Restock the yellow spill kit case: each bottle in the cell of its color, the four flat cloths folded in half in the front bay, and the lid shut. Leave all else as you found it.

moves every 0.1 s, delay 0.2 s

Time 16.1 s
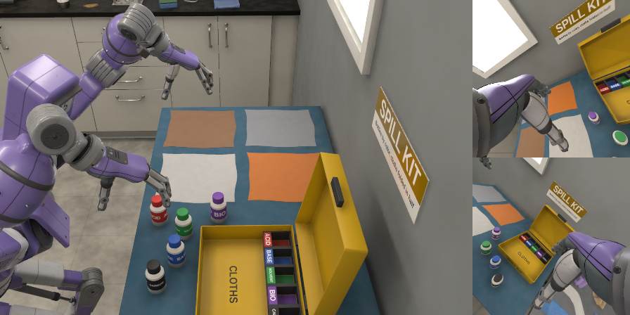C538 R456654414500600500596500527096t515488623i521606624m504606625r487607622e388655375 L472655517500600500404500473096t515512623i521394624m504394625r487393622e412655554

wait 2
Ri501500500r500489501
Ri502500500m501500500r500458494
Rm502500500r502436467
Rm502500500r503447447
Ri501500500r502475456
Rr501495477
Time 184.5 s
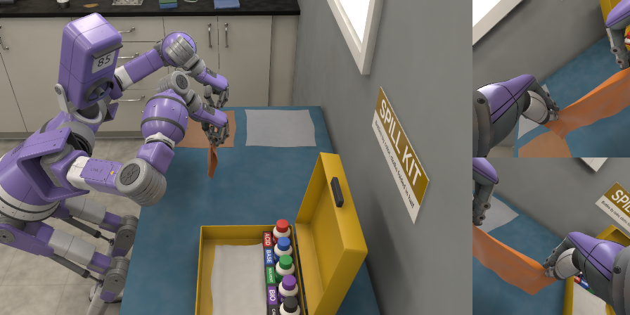C538 R488704531501600500600499502000t514540625i525549625m508553626r490543555e448684461 L487703576501600499400501498000t515463625i523452625m505452626r490457556e443685643

L500500500500500501500
hold
hold
hold
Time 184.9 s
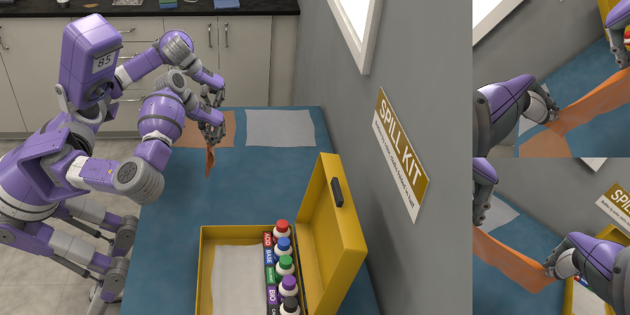C538 R486703531500600500600500502000t514540625i525549625m508553626r490543555e447683461 L485702576500600499400500498000t515463625i523452625m505452626r490457556e442683643

hold
hold
hold
hold
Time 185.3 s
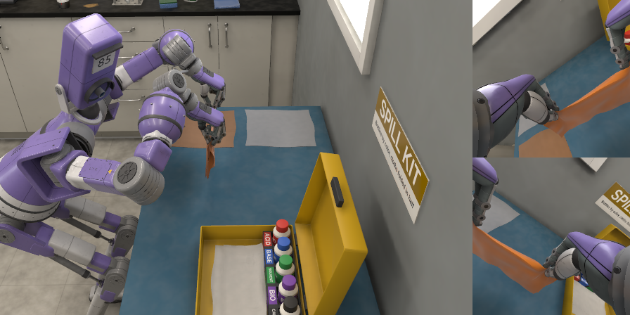C538 R486703531500600500600500502000t514540625i525549625m508553626r490543555e447683461 L485703576500600500400500498000t515463625i523452625m505452626r490457556e442683643

hold
hold
hold
hold
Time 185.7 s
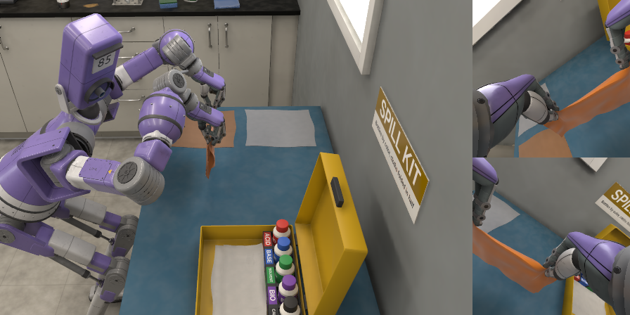C538 R486703531500600500600500502000t514540625i525549625m508553626r490543555e447683461 L485703576500600500400500498000t515463625i523452625m505452626r490457556e442683643

hold
hold
B500497500
B499494500
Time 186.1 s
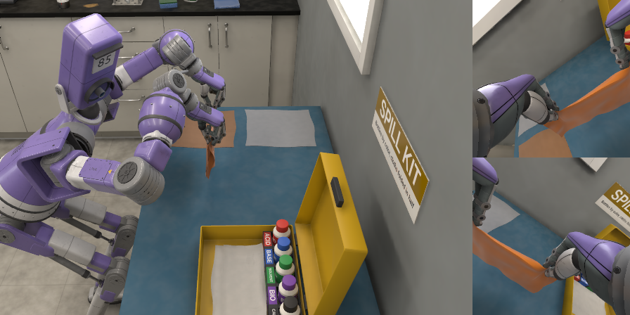C538 R486703531500600500600500502000t514540625i525549625m508553626r490543555e447683461 L485703576500600500400500498000t515463625i523452625m505452626r490457556e442683643

B498490500
B498487500
B498484500
B498481500
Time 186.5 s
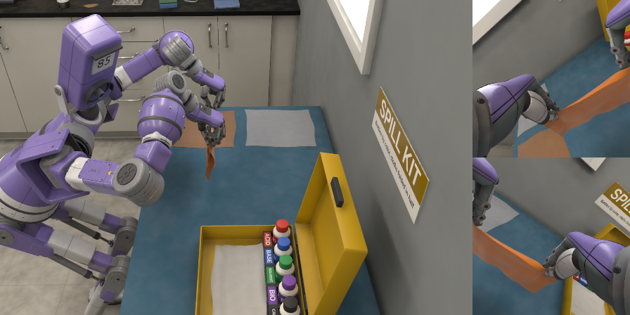C538 R486703529500600500600500502000t514540625i525549625m508553626r490543555e447683458 L485703574500600499400500498000t515463625i523452625m505452626r490457556e442683641

B497478499
L499500499 B496476499
B496474500
B496471500
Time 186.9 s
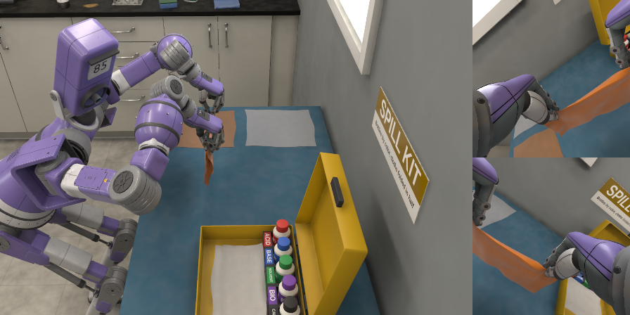C538 R485703521500600500600500502000t514540625i525549625m508553626r490543555e446683451 L484703566500600499400500498000t515463625i523452625m505452626r490457556e441683633

B496469500
B495466499
B495464499
B494463499
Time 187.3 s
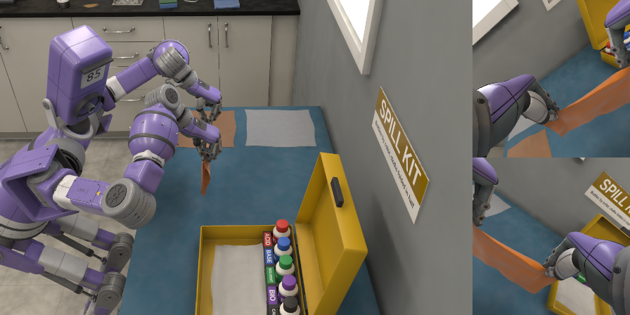C538 R484703509500600500600500502000t514540625i525549625m508553626r490543555e444683439 L483703554500600499400500498000t515463625i523452625m505452626r490457556e440683622

B494461500
B494460500
B495460500
B494458499
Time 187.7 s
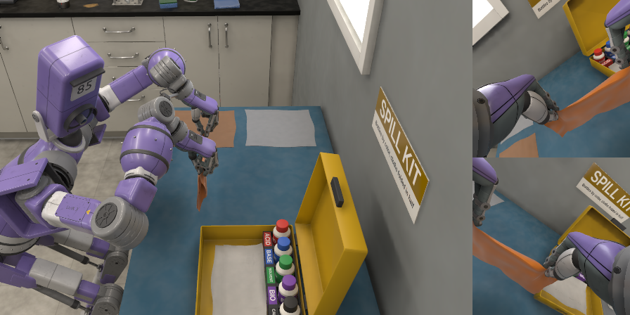C538 R482703494500600500600500502000t514540625i525549625m508553626r490543555e442683424 L481703539500600499400500498000t515463625i523452625m505452626r490457556e438683606

B494458499
B494459499
B494459500
B494458500
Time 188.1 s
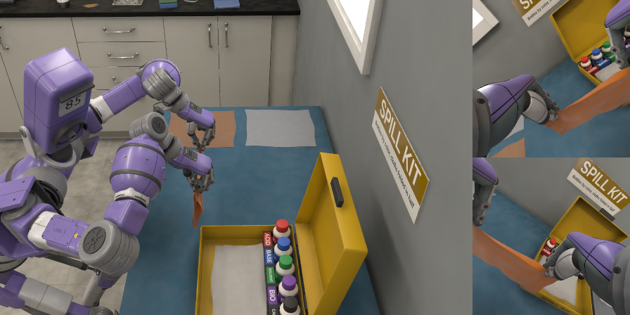C538 R480703476500600500600500501000t514540625i525549625m508553626r490543555e440683406 L479703521500600500400500498000t515463625i523452625m505452626r490457556e436683589

B495459499
B495461499
B494461500
B494463500
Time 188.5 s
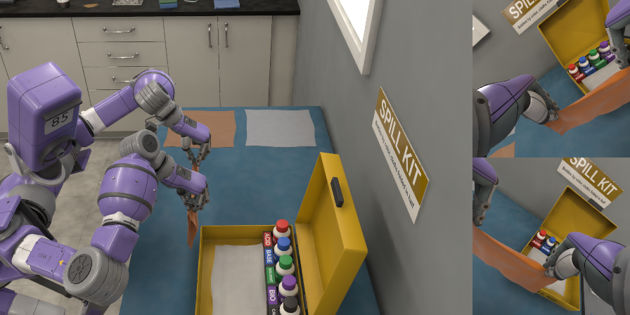C538 R477703459500600501600500501000t514540625i525549625m508553626r490543555e438683389 L477703504500600500400500498000t515463625i523452625m505452626r490457556e434683572

B495465499
B495466499
B496468500
L500500500 B496470500
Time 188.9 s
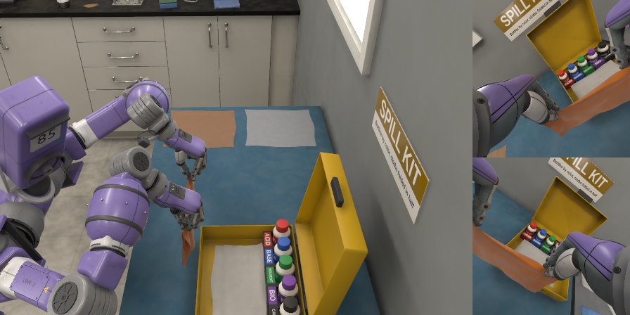C538 R475703443500600501600500501000t514540625i525549625m508553626r490543555e436683374 L475703488500600500400500499000t515463625i523452625m505452626r490457556e433683556

B496473500
B496475499
B497478500
B498481500
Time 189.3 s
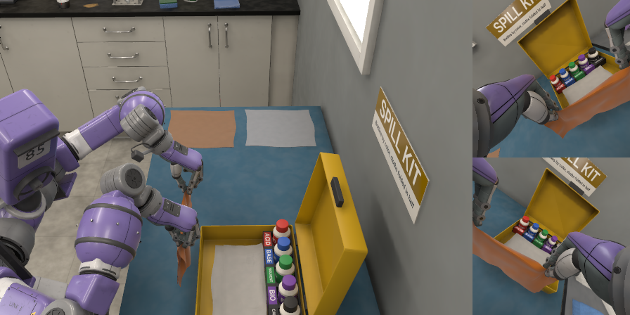C538 R474703431500600501600500501000t514540625i525549625m508553626r490543555e434683361 L474703476500600500400500499000t515463625i523452625m505452626r490457556e431683544

B498484500
B498487499
B498490500
B499493500
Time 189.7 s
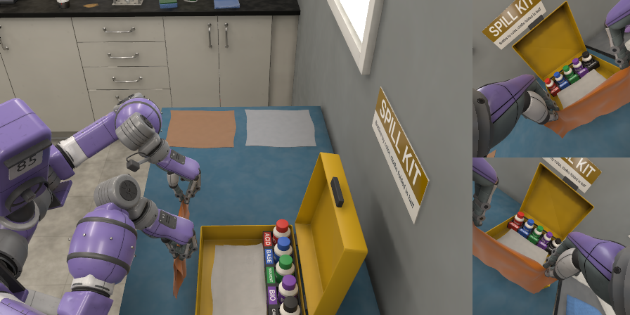C538 R473703423500600501600500501000t514540625i525549625m508553626r490543555e433683353 L473703468500600500400500499000t515463625i523452625m505452626r490457556e430683536

hold
hold
hold
hold
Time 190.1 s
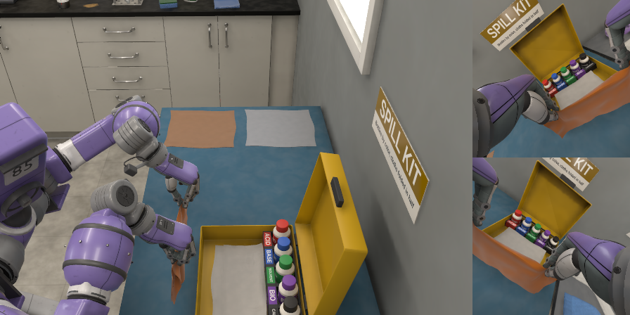C538 R473703419500600501600500501000t514540625i525549625m508553626r490543555e433683350 L472703464500600500400500499000t515463625i523452625m505452626r490457556e430683532

hold
hold
hold
hold
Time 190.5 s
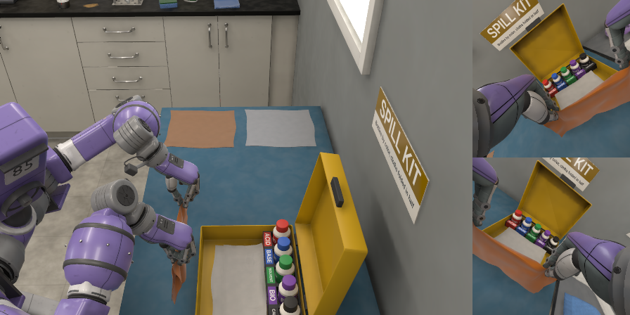C538 R473703420500600500600500501000t514540625i525549625m508553626r490543555e433683350 L472703465500600500400500499000t515463625i523452625m505452626r490457556e430683532

hold
hold
hold
R500503500 L500503500
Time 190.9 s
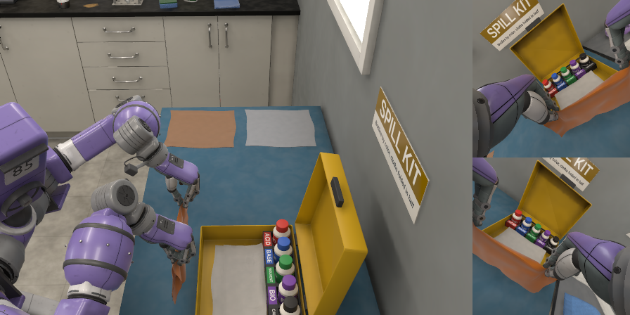C538 R473703420500600500600500501000t514540625i525549625m508553626r490543555e433683350 L472703465500600500400500499000t515463625i523452625m505452626r490457556e430683532

R500505500 L500505500
R500509499 L499509499
R500512499 L499511499
R499515499 L499514499
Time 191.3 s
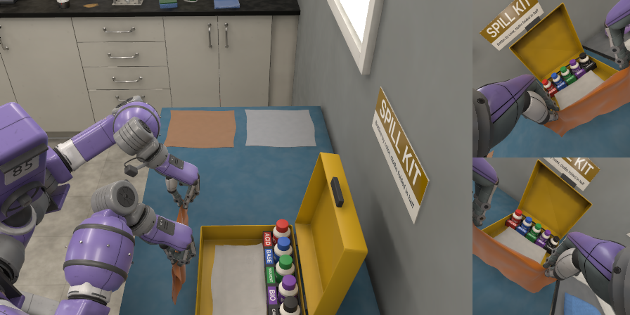C538 R473704420500600500600500501000t514540625i525549625m508553626r490543555e433683350 L472704465500600500400500499000t515463625i523452625m505452626r490457556e430684533

R499515500500499500500 L499516499
R500515500 L499516499500499500500
R500516499 L499516499
R500516499 L499516499
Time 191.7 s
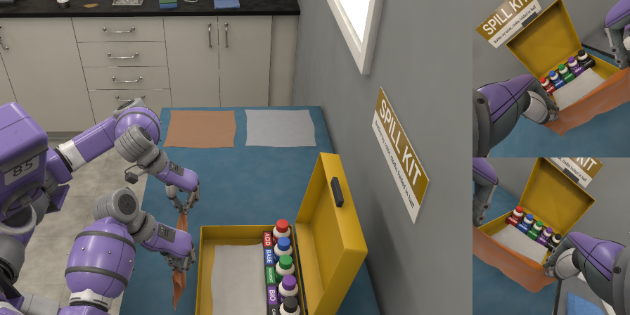C538 R473709419500600501600500501000t514540625i525549625m508553626r490543555e433686348 L472709464500600500400500499000t515463625i523452625m505452626r490457556e430686534

R500516499 L499516499
R501515499500499500500 L500515499
R502514499 L502514500
R505512500 L504512500
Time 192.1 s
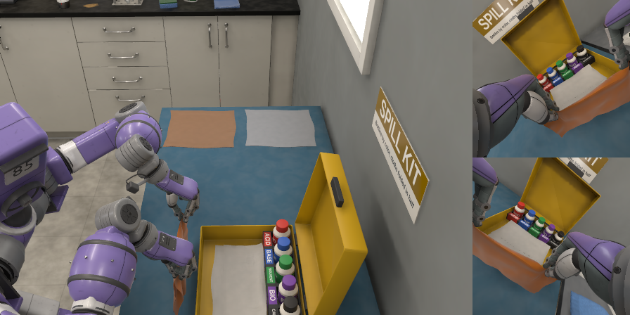C538 R473716419500600500600500502000t514540625i525549625m508553626r490543555e433690347 L472716464500600500400500498000t515463625i523452625m505452626r490457556e431689534

R507510500 L506511500
R511507500 L510508500
R513506500 L512506500
R514504500e502500503 L514504500
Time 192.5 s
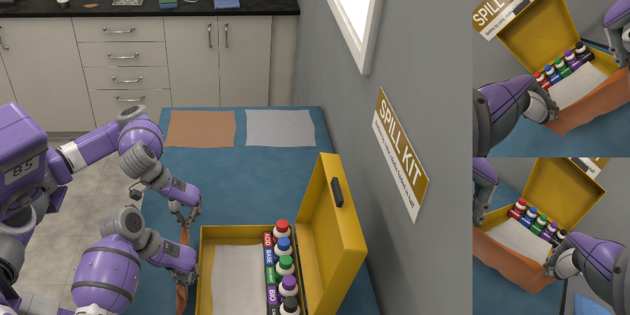C538 R474721419500600500600500503000t514540625i525549625m508553626r490543555e433693346 L473721464500600500400500498000t515463625i523452625m505452626r490457556e431692535

R515504500e502500503 L515504500
R516503500e503500505 L516504500
R516503501 L516503500
R515503500 L515503500
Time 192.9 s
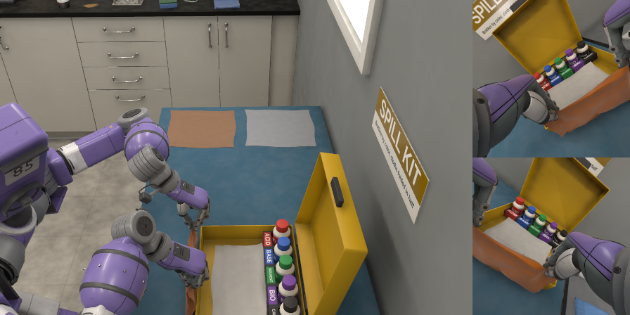C538 R480723419500600500600500503000t514540625i525549625m508553626r490543555e434694347 L479723464500600500400500498000t515463625i523452625m505452626r490457556e432694534

R515504500 L515504501
R515505500 L515505501501499499500
R514506501500500499500 L515505500
R514506500500500498500 L514506500500500498500
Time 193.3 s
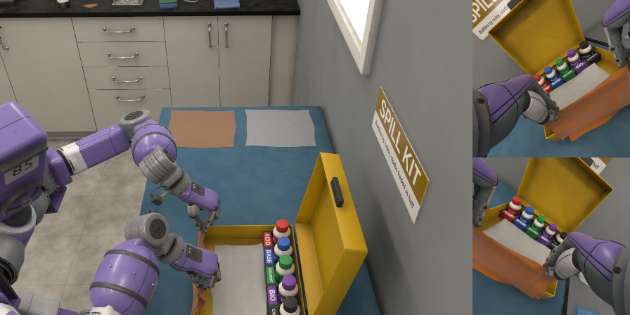C538 R486724419500600500600500503000t514540625i525549625m508553626r490543555e435695349 L485724464500600500400500498000t515463625i523452625m505452626r490457556e433695532

R514507500500500497500 L513507501500500497500
R513508500500500497500 L513508501500500497500
R513509500500500497500 L513509500500500497500
R512509500500500497500 L513510500500500497500
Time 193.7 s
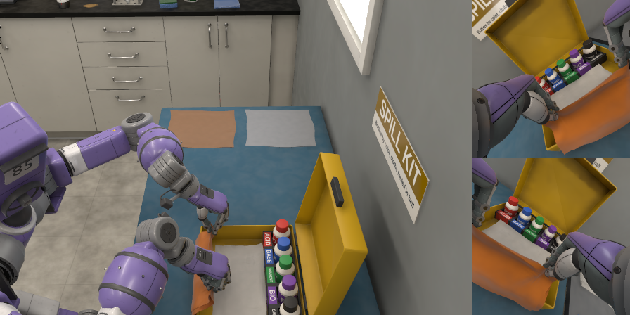C538 R492727419502600500600498503000t514540625i525549625m508553626r490543555e437697350 L491727464502600500400502497000t515463625i523452625m505452626r490457556e434696531

R512510501500500497500 L512510500500500497500
R512509501500500497500 L512509500500500497500
R512510500500500497500 L513509500500500497500
R512510500500500497500e501503501 L512510500500500497500
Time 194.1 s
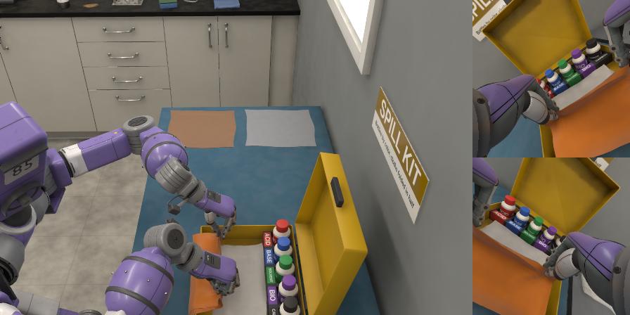C538 R498731419506600500600494503000t514540625i525549625m508553626r490543555e437699351 L496731464506600501400506497000t515463625i523452625m505452626r490457556e435699530

R512510500500500497500 L511510500500500497500
R512510500500500497500 L511511500500500497500
R511511500500500497500 L512511500500500497500
R511511500500500497500 L511512501500500497500
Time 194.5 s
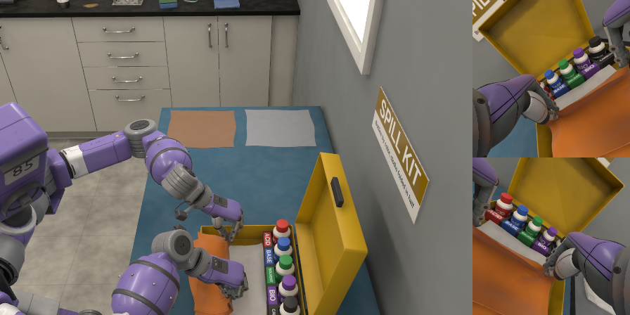C538 R503735419510599500599490503000t514540625i525549625m508553626r490543555e438701352 L501735464510600501401510497000t515463625i523452625m505452626r490457556e436701529

R511511500 L511511501
R510512500500500498500 L511511500500500497500
R510511500501500497500 L510512500
R510511501 L509512500500500498500
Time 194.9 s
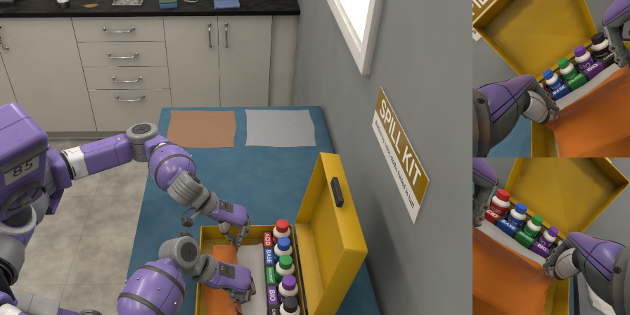C538 R507739419513599500599487503000t514540625i525549625m508553626r490543555e439704353 L506739465513599501401513497000t515463625i523452625m505452626r490457556e436704528

R509510500500500498500 L509509500500500498500
R507508500 L507507500
R505505500500500498500 L505505500500500499500
R502503500
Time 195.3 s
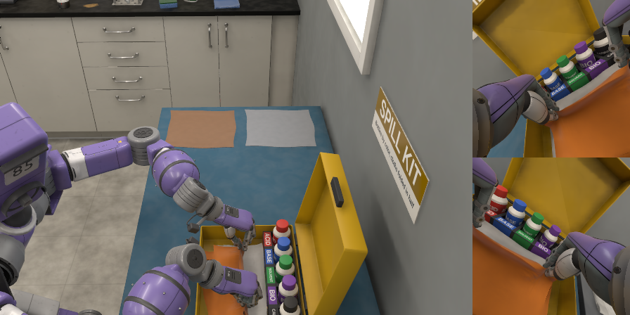C538 R512744420516599501599484503000t514540625i525549625m508553626r490543555e439707354 L510744465516599501401516497000t515463625i523452625m505452626r490457556e437707527

L501501500
R500500500
hold
hold
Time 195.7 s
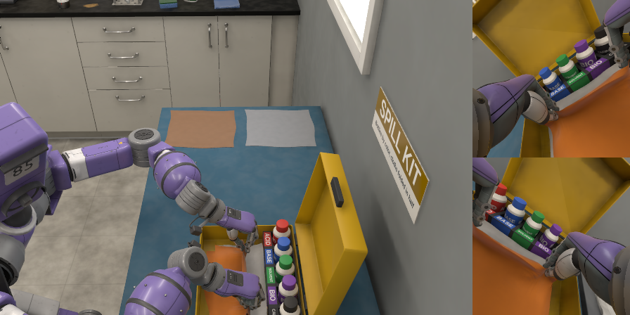C538 R513745420518598501598482503000t514540625i525549625m508553626r490543555e439708354 L512745465517599501402517497000t515463625i523452625m505452626r490457556e437707527

hold
Rt503522491i496492497m498491495r500500501 Lt502478491i498508496m500509494r500500501
Rt502509496i499502500m498500498r500498505 Lt501491496i500498500m501498497r500502504
Rt501493499i499513500m499510499r500499505 Lt500505499i501486501m502485500r500503509
Rt501487499i501517500m499514500r500497507 Lt500511500i500487500m502483500r500502507
Rt501484500i500516499m499514500r500498507 Lt499514500i500484499m503482500r500501506
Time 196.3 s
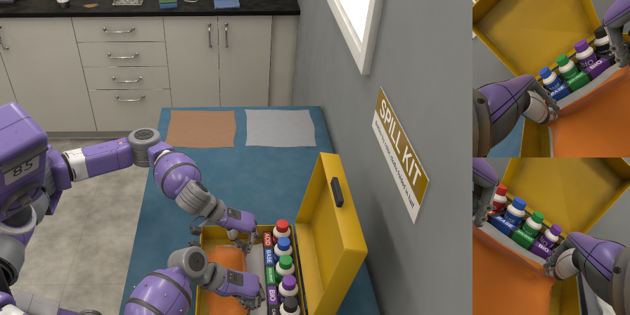C538 R513745420518598501598482503000t514540625i524551626m507554625r490542558e439708354 L512745465517599501402517497000t515461624i525449626m503450625r490458558e437707527

Rt500490501i500509500m500507501r500499505 Lt500509501i499491500m501491500r500500503
Rt500497500i499503500m500502500 Lt500503500m501497500
hold
Rt500501500i500499500
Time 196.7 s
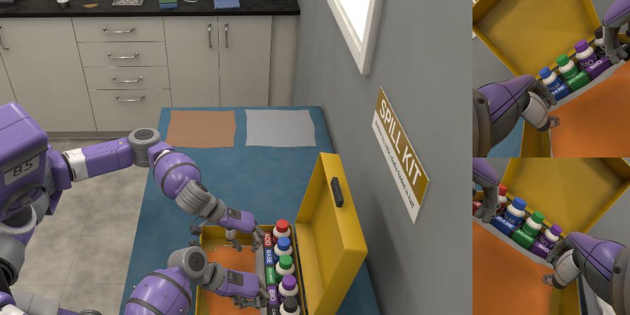C538 R513745420518598501598482503027t515526624i524567625m506568625r490540565e439708354 L512745465517599501402517497026t515474624i524433625m506432625r490460565e437707527

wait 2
R500496500500500501500 L500496500
R499491500 L499491500
R497484500500500502500 L497485501499500501500
R495482499500500503500t500497500i500503500m500502500e500486500 L495482501499500502500t500503500i500498500m500497500
R492479499500500503500t500492500i500509500m500508500 L492479501500500503500t500508500i500492500m500492500
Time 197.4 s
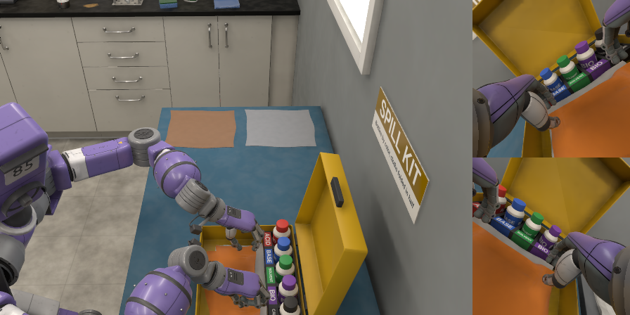C538 R513743420517599501598483503026t515527625i524567625m506567625r490540566e439707355 L512743465517599501402517497025t515473624i523433626m506433625r490460566e437707527

R489478499499500504500t500486500i500514500m500513500 L488477500500500504500t500514500i500487500m500487500
R485478500499500505500t500487500i500513500m500513500 L485478500500500505500t500513500i500487500m500487500
R483479500500500505500t500491500 L483479500500500505500t500509500
R482480500500500505500m500504500 L482481500500500505500
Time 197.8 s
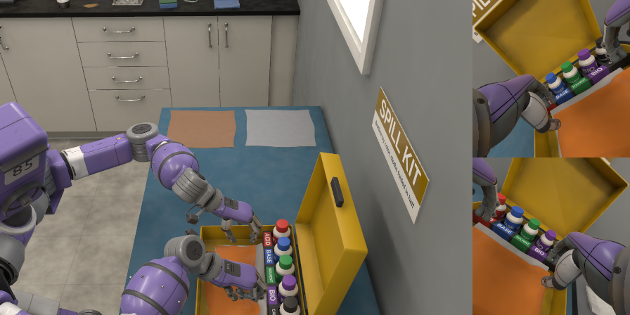C538 R510735419513599500599487503040t515520625i524575625m506574625r490540566e439702354 L508735465513599500401513497039t515480624i523426626m506426625r490460566e437702528

R482480499500500506500 L481480500500500505500
R483482500500500506500 L483483500500500505500
R485484500500500505500 L485484500500500505500
R488487500500500504500 L488488500500500504500
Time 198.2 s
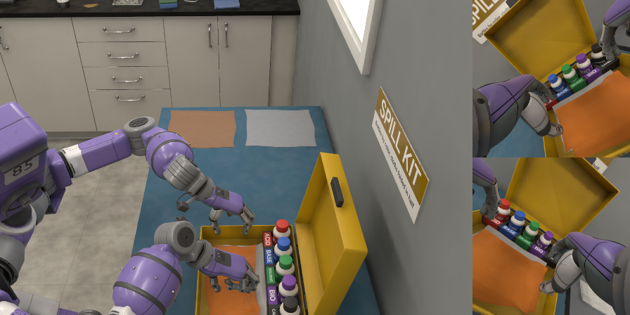C538 R502727419506600500600494503057t515511625i524582625m506583625r490540566e439697354 L501727465506600500400506497056t515489624i524418626m506417625r490460566e436698529

R491491500 L492491500500500503500
L496496500
R499498500
hold
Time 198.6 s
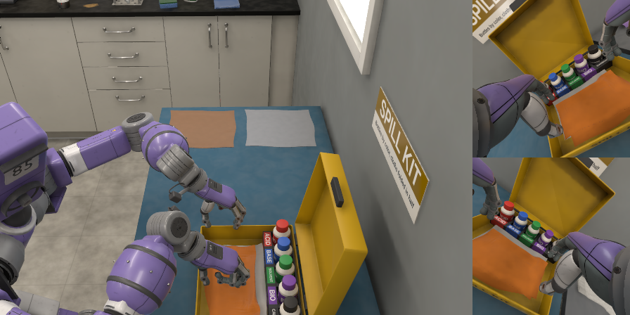C538 R497722419500600500600500503057t515511625i524583625m506583625r490540566e438694353 L495722465501600500400501497057t515489624i524418626m506417625r490460566e435694529

R500500500
hold
B500501500
B500503500
B500505500
B500507500
